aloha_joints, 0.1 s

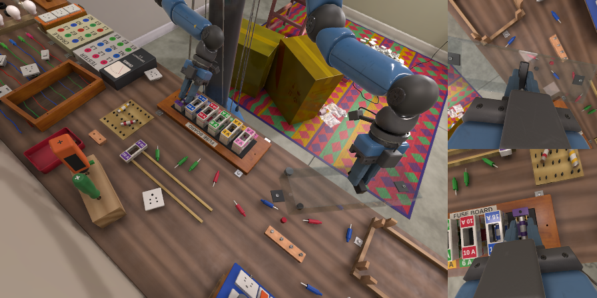R joints -45 -7 104 -36 -87 73, 422 -61 911, 53 -30 -79, -49 -87 0, 23. L joints 22 45 60 2 -86 -5, 710 457 1054, 32 9 -94, 27 -96 0, 18. Torso joints 782. Base. Camera 1002 107 1529, -53 1 -85, -16 98 11
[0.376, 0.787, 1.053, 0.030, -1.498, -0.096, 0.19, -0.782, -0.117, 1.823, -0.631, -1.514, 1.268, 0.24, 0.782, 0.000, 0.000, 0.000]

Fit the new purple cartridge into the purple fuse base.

[0.376, 0.785, 1.059, 0.031, -1.501, -0.096, 0.00, -0.781, -0.116, 1.840, -0.628, -1.529, 1.256, 0.29, 0.782, 0.000, 0.000, 0.000]
